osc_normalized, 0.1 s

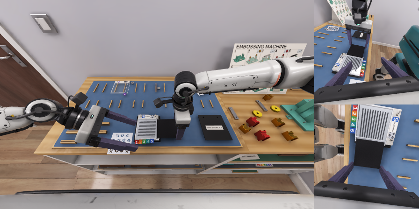R 388 -98 897, -1 -6 -100, 100 -1 -1, 99. L 318 91 975, 0 -82 -58, -94 -20 28, 112. Base. Head 0 50. Camera 147 0 1354, 64 0 -77, 0 -100 0

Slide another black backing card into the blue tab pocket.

[0.000, 0.028, -0.006, 0.000, 0.000, 0.000, -0.49, -0.012, 0.017, -0.015, 0.063, 0.063, 0.050, -0.76, 0.000, 0.000, 0.000, 0.000, 0.000]
